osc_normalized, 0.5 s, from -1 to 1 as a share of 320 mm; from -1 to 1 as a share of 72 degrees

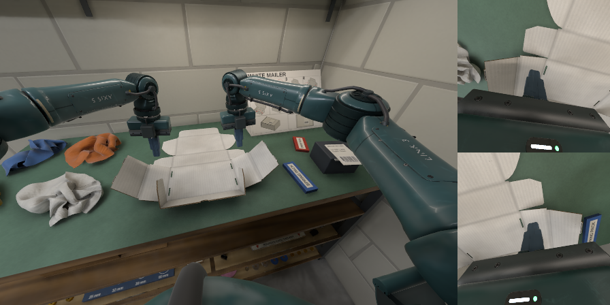R 567 -150 931, -6 -9 -99, 1 -100 9, 0. L 569 140 931, -6 9 -99, -1 -100 -9, 0. Base. Camera 114 -18 1245, 78 -16 -61, -20 -98 0

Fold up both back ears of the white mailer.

[0.119, -0.155, -0.092, -0.031, -0.078, 0.011, 0.98, 0.114, 0.151, -0.094, 0.026, -0.080, 0.003, 0.98, 0.000, 0.000, 0.000]
